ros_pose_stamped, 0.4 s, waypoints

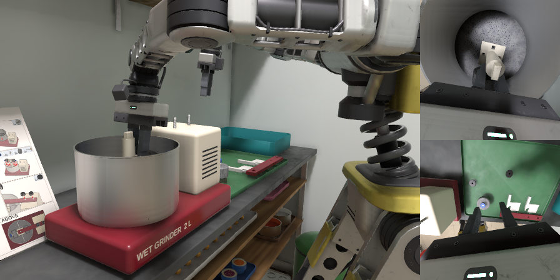R 422 -330 290, 10 -1 -100, -10 -100 0, 42. L 507 85 168, 6 14 -99, 92 -39 0, 17. Base. Camera 266 736 348, 13 -97 -20, -99 -13 3
right_pose: {position: {x: 0.4219, y: -0.3300, z: 0.2903}, orientation: {x: 0.998, y: -0.050, z: 0.050, w: 0.002}}
right_gripper: {position: 0.0418}
left_pose: {position: {x: 0.5068, y: 0.0854, z: 0.1679}, orientation: {x: -0.832, y: -0.550, z: -0.063, w: 0.041}}
left_gripper: {position: 0.0169}
base: {forward: 0.0000, left: 0.0000, turn_left: 0.000}

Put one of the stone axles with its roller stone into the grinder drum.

right_pose: {position: {x: 0.4217, y: -0.3300, z: 0.2905}, orientation: {x: 0.998, y: -0.050, z: 0.050, w: 0.002}}
left_pose: {position: {x: 0.5071, y: 0.0855, z: 0.1579}, orientation: {x: -0.832, y: -0.550, z: -0.062, w: 0.039}}
left_gripper: {position: 0.0001}
base: {forward: 0.0000, left: 0.0001, turn_left: 0.000}
